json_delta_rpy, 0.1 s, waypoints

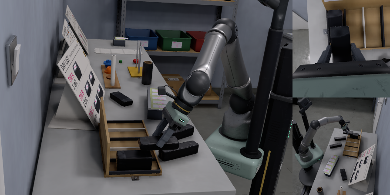R 152 592 905, 37 33 -87, 66 -75 0, 53. Base. Camera -316 1559 1472, 44 -82 -37, -86 -50 8

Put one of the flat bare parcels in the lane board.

{"arm": {"position": {"x": 29.1, "y": 2.1, "z": -0.4}, "rotation": {"roll": -0.2, "pitch": 0.0, "yaw": 1.2}, "grip": 0.39}}
